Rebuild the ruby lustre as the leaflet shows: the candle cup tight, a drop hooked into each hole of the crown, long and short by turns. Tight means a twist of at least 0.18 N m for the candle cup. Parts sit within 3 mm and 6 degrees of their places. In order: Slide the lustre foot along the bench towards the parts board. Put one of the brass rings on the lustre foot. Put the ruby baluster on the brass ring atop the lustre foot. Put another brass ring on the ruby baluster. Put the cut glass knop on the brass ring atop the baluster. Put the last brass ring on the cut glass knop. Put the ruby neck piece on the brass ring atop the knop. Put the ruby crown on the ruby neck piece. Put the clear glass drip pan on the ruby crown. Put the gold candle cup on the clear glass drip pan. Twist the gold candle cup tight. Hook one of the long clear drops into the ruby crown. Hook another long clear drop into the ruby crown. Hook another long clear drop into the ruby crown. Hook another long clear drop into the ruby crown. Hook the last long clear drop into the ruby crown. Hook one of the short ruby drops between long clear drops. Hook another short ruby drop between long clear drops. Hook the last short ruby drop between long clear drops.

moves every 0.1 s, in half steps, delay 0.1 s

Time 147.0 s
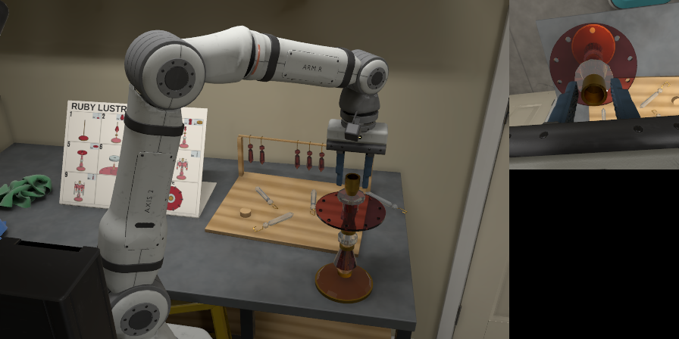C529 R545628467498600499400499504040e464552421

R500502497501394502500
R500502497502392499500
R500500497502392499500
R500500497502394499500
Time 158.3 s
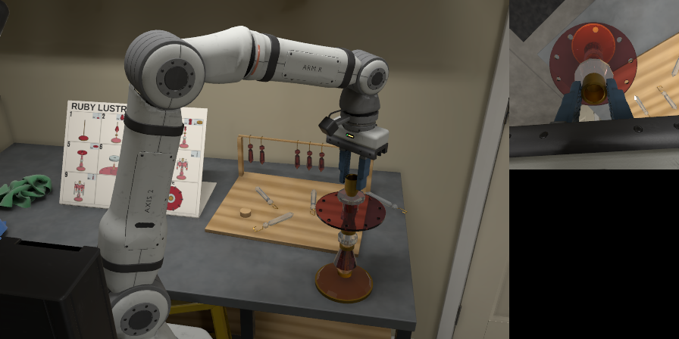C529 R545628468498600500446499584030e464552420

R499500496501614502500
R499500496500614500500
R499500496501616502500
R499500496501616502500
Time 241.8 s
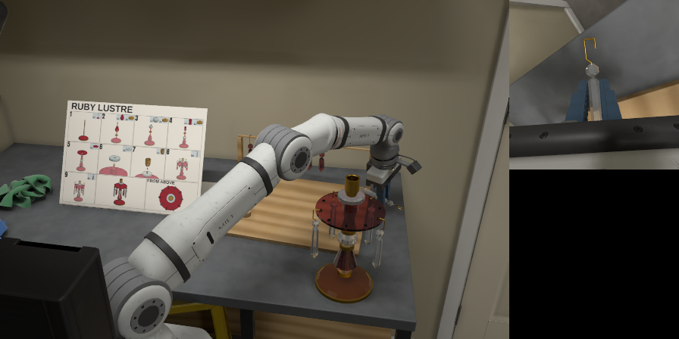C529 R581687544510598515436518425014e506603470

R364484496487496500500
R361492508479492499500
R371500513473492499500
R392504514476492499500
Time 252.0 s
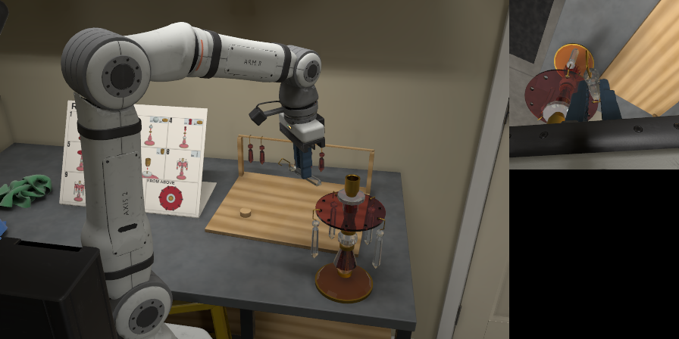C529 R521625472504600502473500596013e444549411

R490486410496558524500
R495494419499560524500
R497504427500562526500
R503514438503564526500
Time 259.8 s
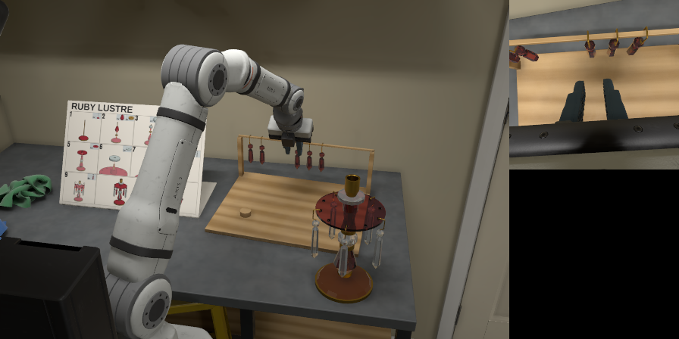C529 R524658565514587547596500471022e471568460

R507502515
hold
R502502496500502500500
hold
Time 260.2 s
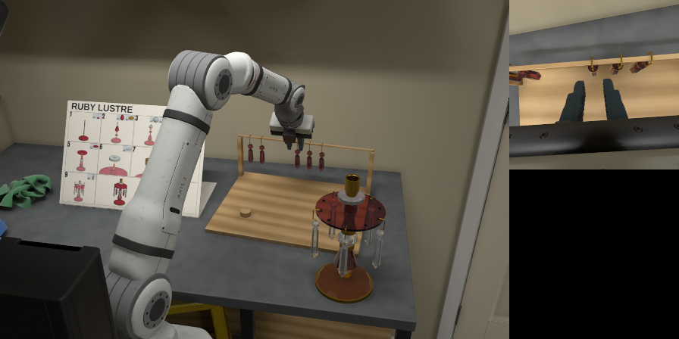C529 R525658569514587548596500471022e472570462

hold
R499504498
R501518507
R503536516
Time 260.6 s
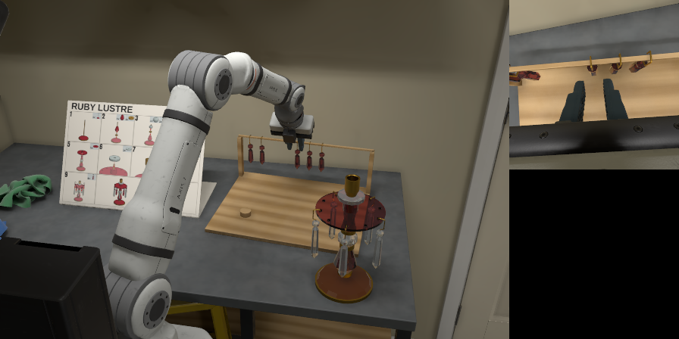C529 R525658569515587547595500470022e472570463

R505548522
R505548522
R505542519
R506538516
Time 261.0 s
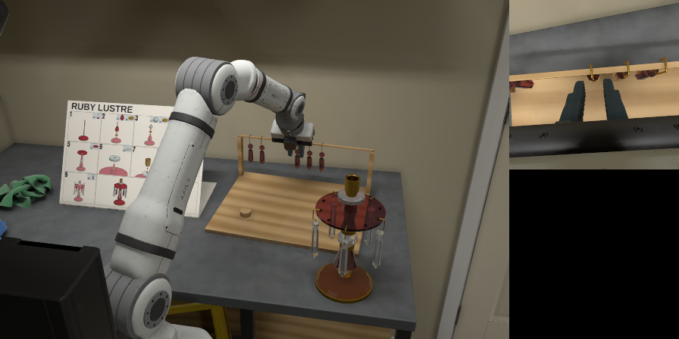C529 R526666573514587547595500470022e474575467

R506532516
R505528512
R504518507
hold
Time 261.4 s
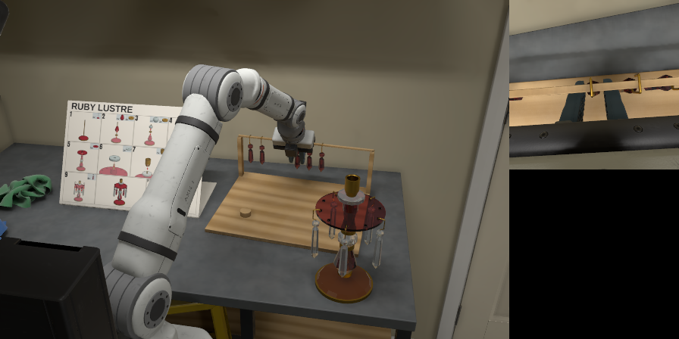C529 R527674577514587547595500470022e477580472

hold
R499500496502500499478
R499500496
hold
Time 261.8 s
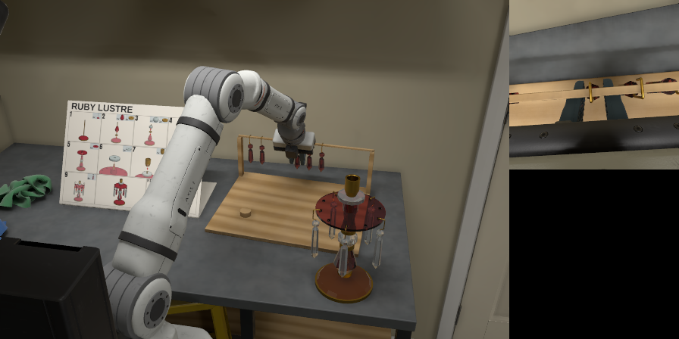C529 R527674577515587548595500470017e477580472

hold
hold
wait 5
R500486497
R498476494
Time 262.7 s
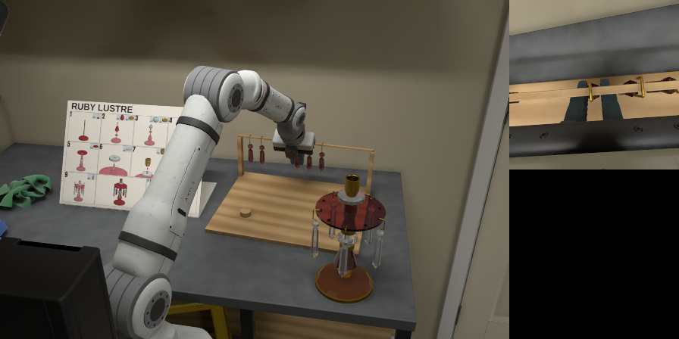C529 R527673577515587548595500470015e476580472

R492478475500498500500
R488492458500494500500
R493496454500484500500
R498498457500470500500
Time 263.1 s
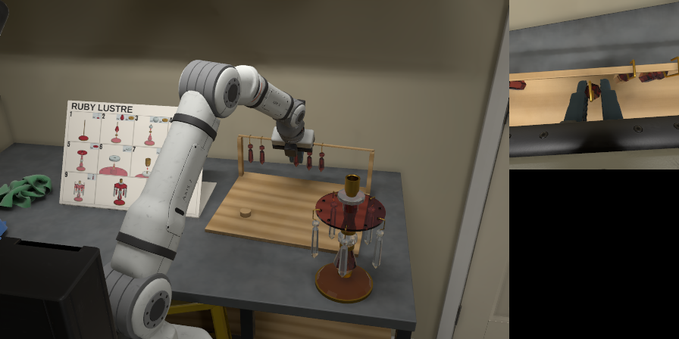C529 R526670571513586549597500475015e475575467

R506496454498454501500
R511492444498440501500
R514488439500432500500
R513490437500428500500
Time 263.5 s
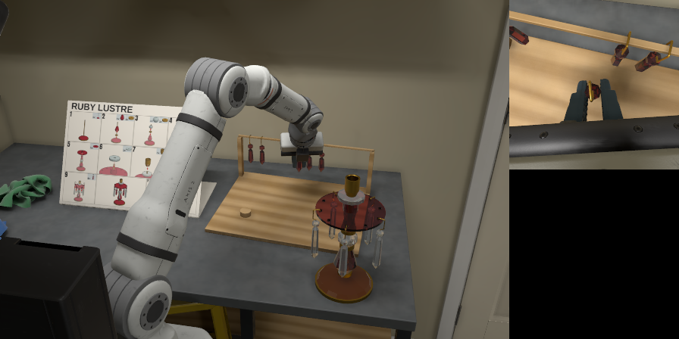C529 R528668561493587549599500514015e481573462

R515492436500426500500
R516490435500426500500
R515490433500428500500
R514492432498428501500
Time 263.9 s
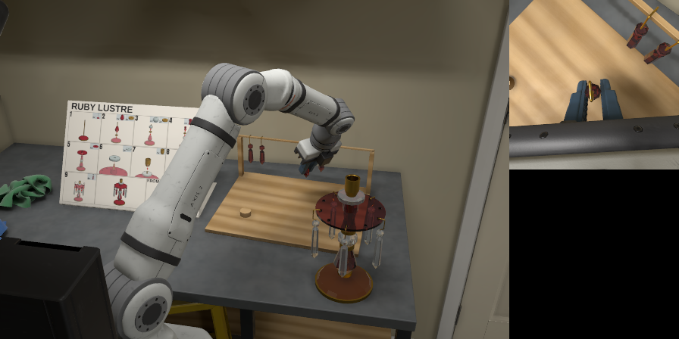C529 R531666548470586540579500561015e489576459

R515492430497428500500
R518492431497426500500
R519490429499426498500
R519492429500428500500
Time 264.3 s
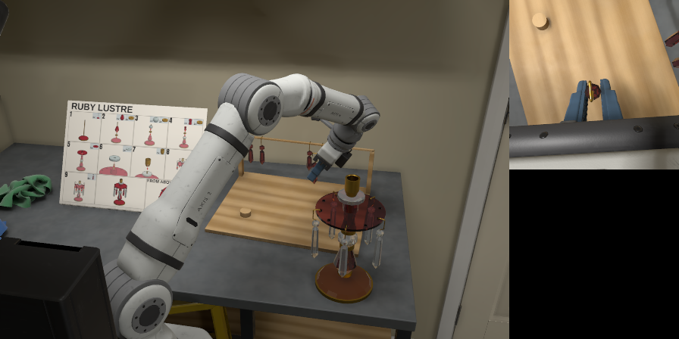C529 R534664535454587519538500592015e496582459

R521492428498428501500
R521492428497428500500
R522492430499426498500
R524490428499426498500
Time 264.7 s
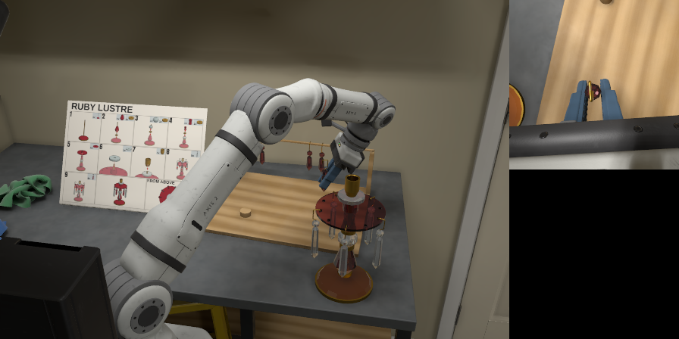C529 R539661521450586495488499599015e500586460

R525490427499428498500
R527492429497428497500
R528490430497426497500
R529490432499426498500
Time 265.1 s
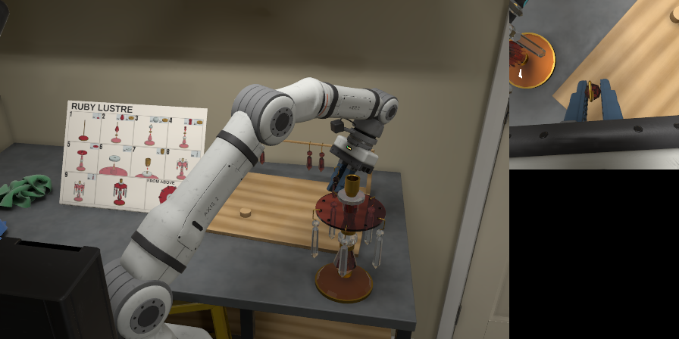C529 R544659508458587474446499584015e500586460

R529490432499428498500
R529490435499432498500
R523492440497442497500
R515494446497456497500
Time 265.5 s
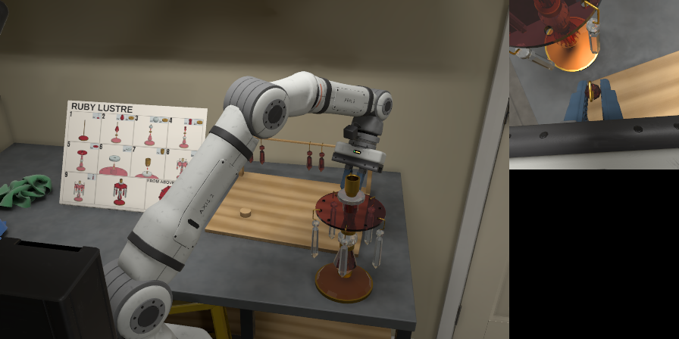C529 R550657494477586455411499545015e495580457

R502496449499474498500
R496498454502486499500
R496502470
R497502487
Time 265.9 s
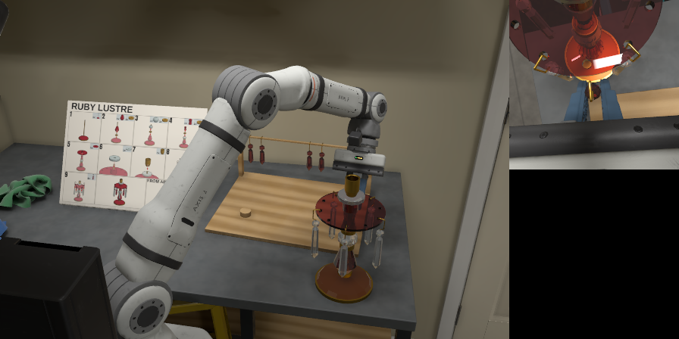C529 R550656486484587453406500533015e492575453

hold
R499500498
hold
R498502494
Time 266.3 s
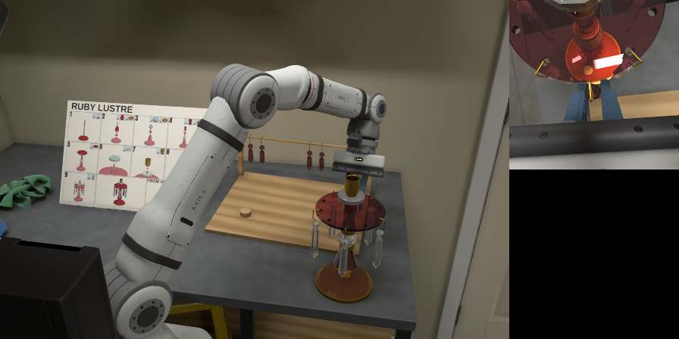C529 R550656485484587453406500533015e492574452

R497502490497498500500
R497502487
R498502488500498500500
R498502488500498500500
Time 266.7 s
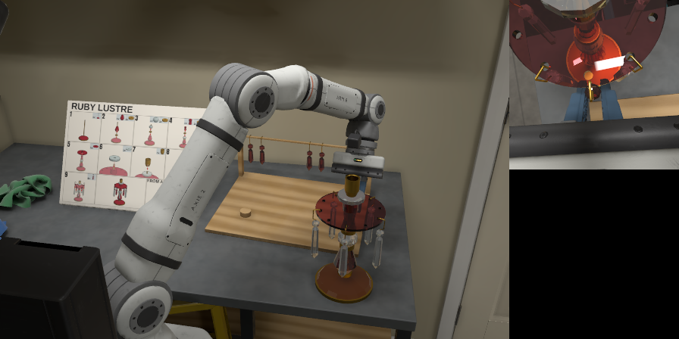C529 R550657484484586452405501532015e491573451

R497502487500498500500
R498506491
R499510496
R500512497
